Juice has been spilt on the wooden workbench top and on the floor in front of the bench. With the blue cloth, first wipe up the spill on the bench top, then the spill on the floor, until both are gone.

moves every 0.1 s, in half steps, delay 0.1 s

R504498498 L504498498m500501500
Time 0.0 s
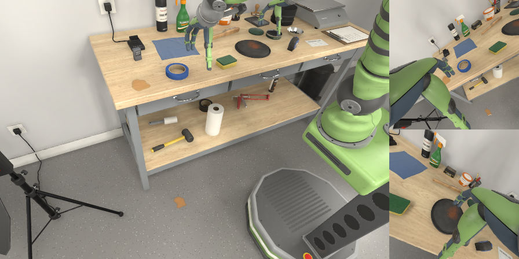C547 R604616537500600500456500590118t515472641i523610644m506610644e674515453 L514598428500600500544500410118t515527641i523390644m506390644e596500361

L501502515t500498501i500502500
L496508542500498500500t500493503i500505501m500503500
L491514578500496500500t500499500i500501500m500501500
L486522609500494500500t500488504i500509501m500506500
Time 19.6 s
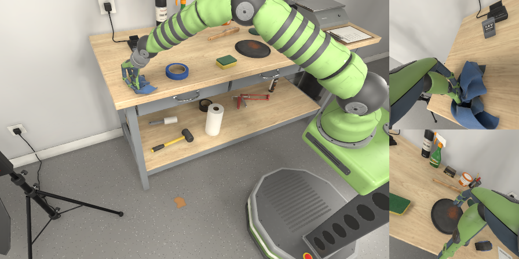C547 R604616536500600500456500590118t515472641i523610644m506610644e675515452 L450656461499600500587501450000t514478647i522463642m504463642e543550411

L590498576
L577498581
L562498581
L540498574
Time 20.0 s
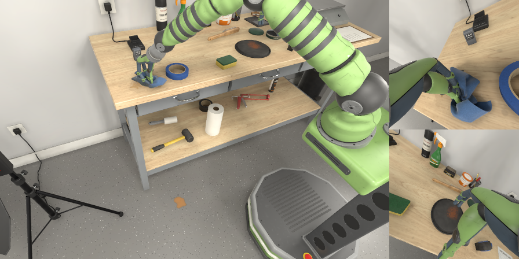C547 R604616537500600500456500590118t515472641i523610644m506610644e675515452 L463656473500600500587500450000t514478647i522463642m504463642e550543420

L517498563
L490498545
L468498526
L446498504
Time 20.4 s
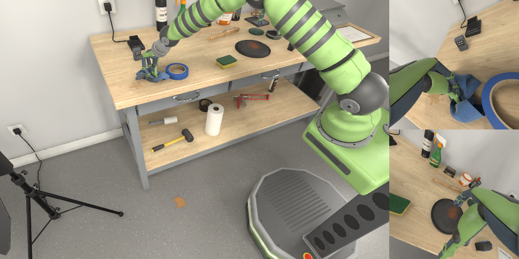C547 R604616537500600500456500590118t515472641i523610644m506610644e674515452 L465656481500600500587500450000t514478647i522463642m504463642e554545428

L430498480
L417498458
L410498439
L411498425
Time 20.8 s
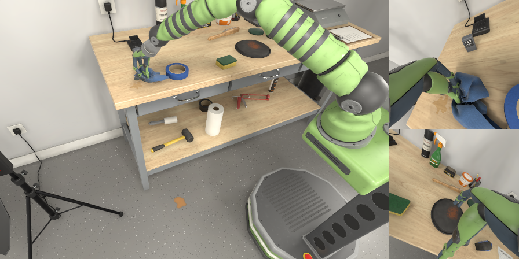C547 R604616537500600500456500590118t515472641i523610644m506610644e675515452 L454656480500600500587500450000t514478647i522463642m504463642e549552427

L416498414
L431498411
L446498411
L468498420
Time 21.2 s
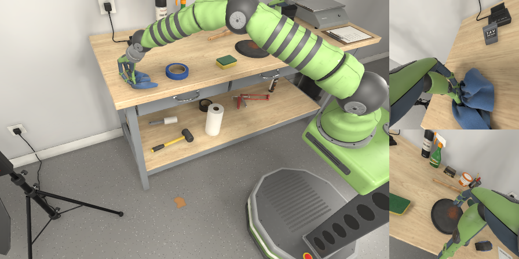C547 R604616536500600500456500590118t515472641i523610644m506610644e675515452 L441656467500600500587500450000t514478647i522463642m504463642e542559418

R504494498 L487494433
R505472497 L498478454
R510444497 L503456474
R513410496 L504428489
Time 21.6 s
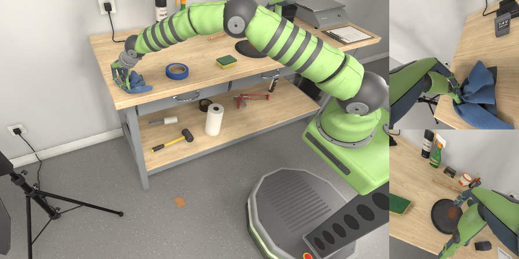C547 R604614536500600500456500590118t515472641i523610644m506610644e675514452 L438655457500600500587500450000t514478647i522463642m504463642e539558411

R517384494 L505408493
R519368493 L508396489
R518360491 L512394483
R518360491 L519398466
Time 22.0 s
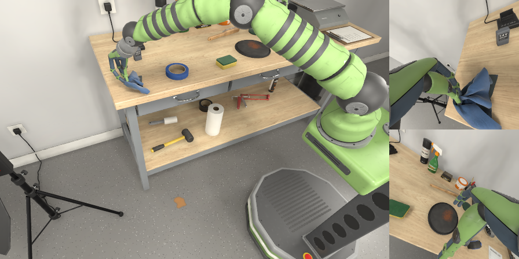C547 R606597536500600500456500590118t515472641i523610644m506610644e682509450 L438641456500600500587500450000t514478647i522463642m504463642e542551409

R519358493 L527410451
R519358493 L537426433500498500500
R520358490 L542444422500496500500
R520358490 L546462411500494500500
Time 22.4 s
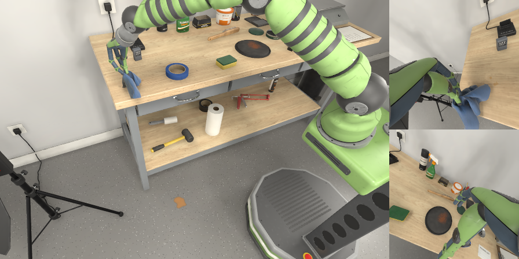C547 R608575535500600500456500590118t515472641i523610644m506610644e691504448 L442628448499600500587501451000t514478647i522463642m504463642e546540404

R520358490 L550478405499494498500
R518358491 L550486402
R518360491 L551492404499496498500
R519368493 L549492408500496500500
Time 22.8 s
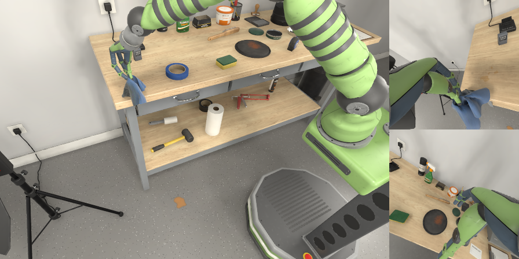C547 R611553533500600500456500590118t515472641i523610644m506610644e696502449 L449625434500600500588500453000t514478647i522463642m504463642e552529395

R519378493 L544494416500496500500
R517398494 L539494430500496500500
R513420494 L530496443
R509448496 L521496465
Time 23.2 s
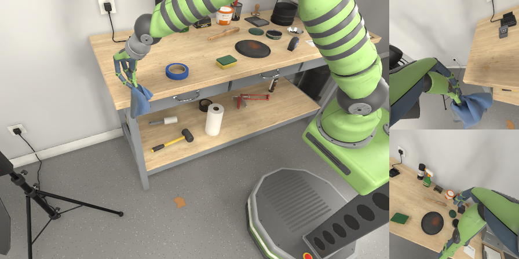C547 R613534533500600500456500590118t515472641i523610644m506610644e697502451 L456624421500600500589500455000t514478647i522463642m504463642e557522386

L512496479
hold
hold
hold
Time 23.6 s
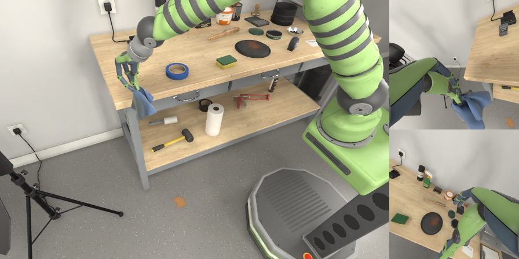C547 R613530532500600500456500590118t515472641i523610644m506610644e697502452 L458624418500600500589500455000t514478647i522463642m504463642e559520383

hold
R504498498
hold
hold
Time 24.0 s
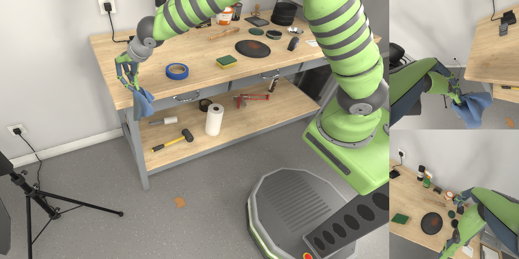C547 R613529532500600500456500590118t515472641i523610644m506610644e697502452 L458624418500600500589500455000t514478647i522463642m504463642e559520383

hold
L492496524
L479494552
L463494589500502500500
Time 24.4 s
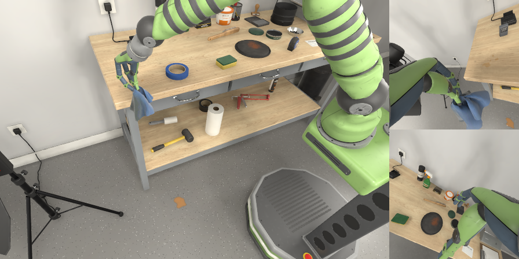C547 R613529532500600500456500590118t515472641i523610644m506610644e697502452 L457624419500600500589500455000t514478647i522463642m504463642e559521383

L452492612500504500500
L446490626
L445490633499504503500e461568599
L445494635499504503500e462578601
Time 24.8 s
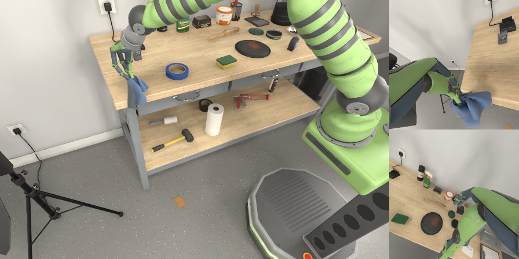C547 R613530532500600500456500590118t515472641i523610644m506610644e697502452 L450623434501600500589500454000t514478647i522463642m504463642e554527393

L451502637501506502500e462588596
L463522631502504504500
L479548621503504505500
L502574601503502507500
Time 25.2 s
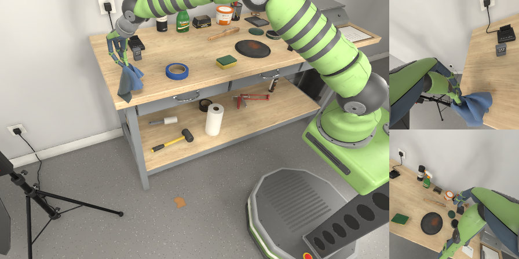C547 R613530532500600500456500590118t515472641i523610644m506610644e697502452 L441625457500600500588500452000t514478647i522463642m504463642e548540408

L520592579504502509500
L533600559505500511500
L541600547505500511500
L547592542504500509500
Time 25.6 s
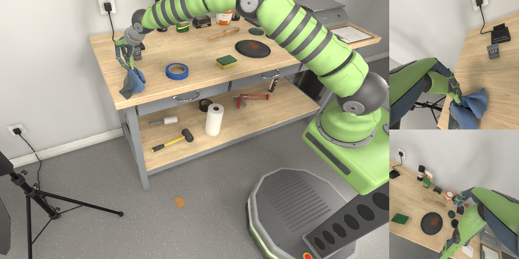C547 R613529532500600500456500590118t515472641i523610644m506610644e697502452 L442637469496600502587504451000t514478647i522463642m504463642e546547417

L552580544
L553558545504500503500
L552542544
L545526538
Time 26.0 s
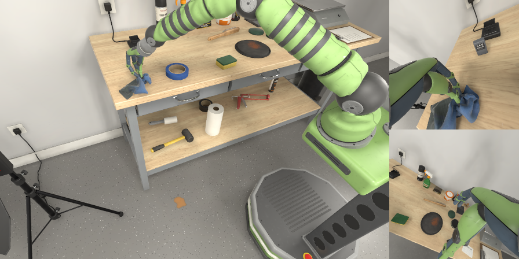C547 R613529532500600500456500590118t515472641i523610644m506610644e697502452 L450652477493600504587508451000t514478647i522463642m504463642e548549422

L536516529
L524506517
hold
hold
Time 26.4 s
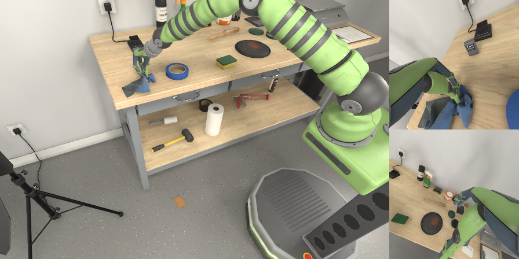C547 R613529532500600500456500590118t515472641i523610644m506610644e697502452 L455654482492600504587509451000t514478647i522463642m504463642e550549426

hold
hold
hold
hold
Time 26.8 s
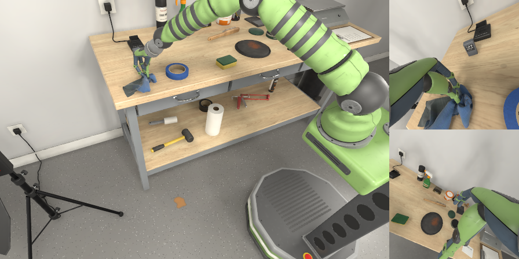C547 R613529532500600500456500590118t515472641i523610644m506610644e697502452 L455654482492600504587509451000t514478647i522463642m504463642e550549426

hold
L490500503
L475500503
L455500495
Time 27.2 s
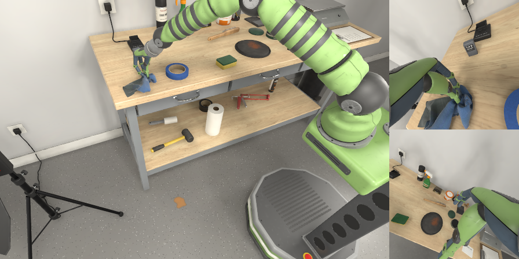C547 R613529532500600500456500590118t515472641i523610644m506610644e697502452 L455654483493600504587509451000t514478647i522463642m504463642e550549427

L442500481
L432498464
L426498449
L427496436
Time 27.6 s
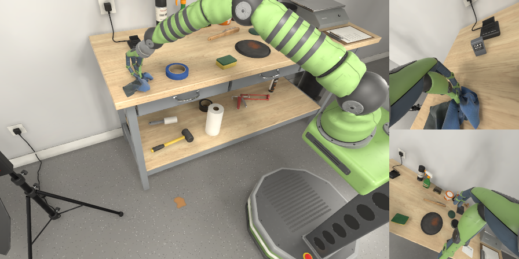C547 R613530532500600500456500590118t515472641i523610644m506610644e697502452 L445655480493600504587508451000t514478647i522463642m504463642e546555425

L432496428
L445496427
L456496428
L476496436
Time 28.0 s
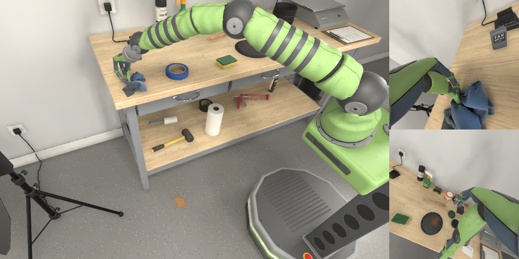C547 R613529532500600500456500590118t515472641i523610644m506610644e697502452 L435655469493600504587508451000t514478647i522463642m504463642e540562418

L492496446
L515496462
L531496476
L549496496
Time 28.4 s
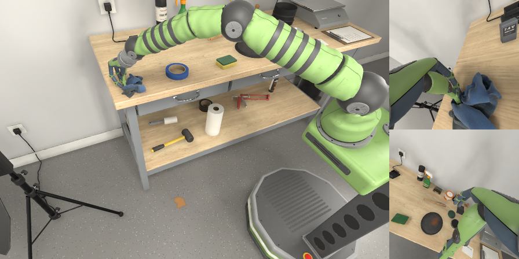C547 R613529532500600500456500590118t515472641i523610644m506610644e697502452 L433655461493600504587509451000t514478647i522463642m504463642e538561411

L562496514
L574496533
L579498548
L581498561
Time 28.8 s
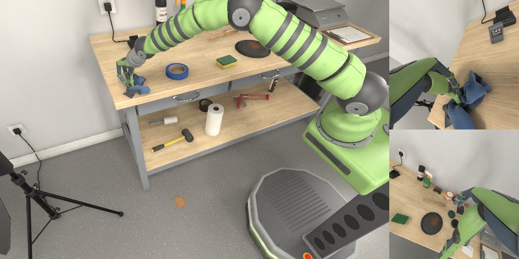C547 R613529532500600500456500590118t515472641i523610644m506610644e697502452 L443655464492600505587509451000t514478647i522463642m504463642e541553411

L574496566
L563496570
L549498570
L530498563
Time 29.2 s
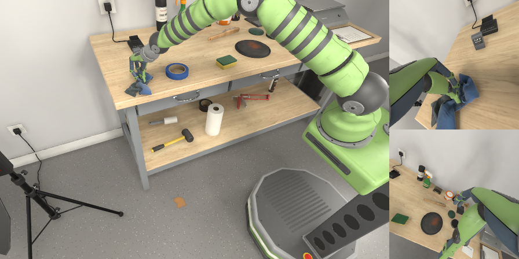C547 R613529532500600500456500590118t515472641i523610644m506610644e697502452 L453655474492600505587509451000t514478647i522463642m504463642e547547419

L517494554
L506470535
L504440518
L504402500
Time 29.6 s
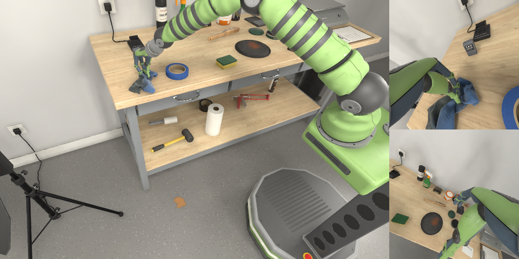C547 R613530532500600500456500590118t515472641i523610644m506610644e697502452 L456653482493600504587508451000t514478647i522463642m504463642e551548426

L509376487
L517370461
L525378437
L534406406496500497500
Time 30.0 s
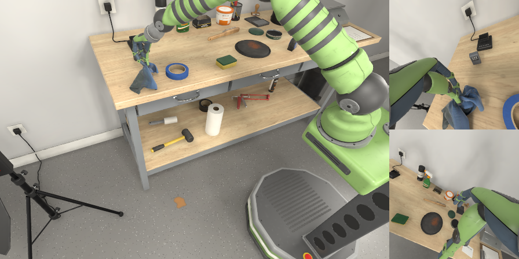C547 R613529532500600500456500590118t515472641i523610644m506610644e697502452 L457635480492600504587509451000t514478647i522463642m504463642e556538424

L542434384497500495500
L548462370497500493500
L551480362497498493500
L553488361497498493500
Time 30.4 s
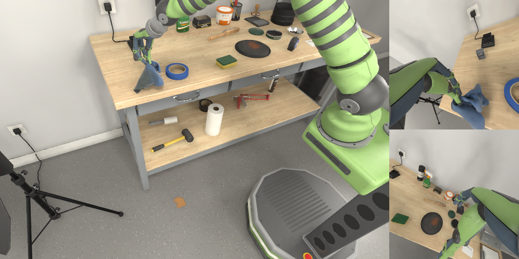C547 R613529532500600500456500590118t515472641i523610644m506610644e697502452 L463625462495600503587506451000t514478647i522463642m504463642e561525411

L553492361495500494500
L550494369497500493500
L545494378
L540494399497500495500
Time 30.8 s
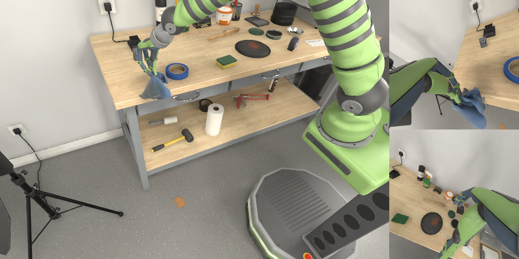C547 R613529532500600500456500590118t515472641i523610644m506610644e697502452 L471625440498600501588502452000t514478647i522463642m504463642e565516395

L531494418
L522496449
hold
hold
